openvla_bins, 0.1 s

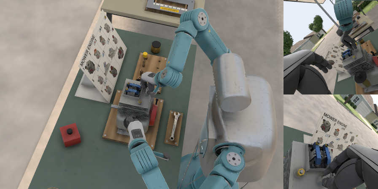R 23 -18 1425, -9 58 81, -59 -68 42, 3, tips 14 36 124, 21 55 125, 4 54 125. L -29 151 1176, -16 27 95, 19 95 -24, 82, tips 15 2 125, 21 -96 126, 4 -96 125. Base. Camera 2169, 9 -58 -81

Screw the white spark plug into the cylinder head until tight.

128 128 128 124 153 162 0 128 128 128 128 128 128 128 128 128 128 128 128 128 128 128 219 128 128 128 128 128 128 128 128 128 128 128 128
